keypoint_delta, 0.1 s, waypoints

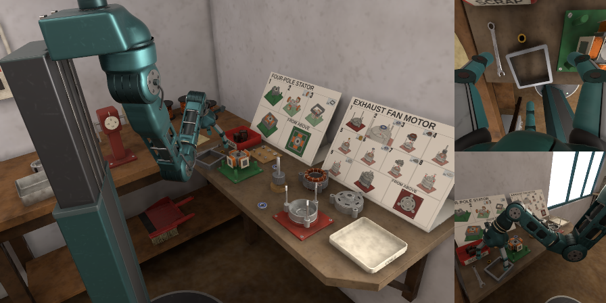R -133 639 1240, 8 99 12, 3 12 -99, 135, tips 0 -76 153, 66 38 153, -66 38 153. Base. Camera 732, -5 49 87, 100 9 0

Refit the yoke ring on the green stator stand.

R499511513491511491489493481t500500500i500500500m500500500
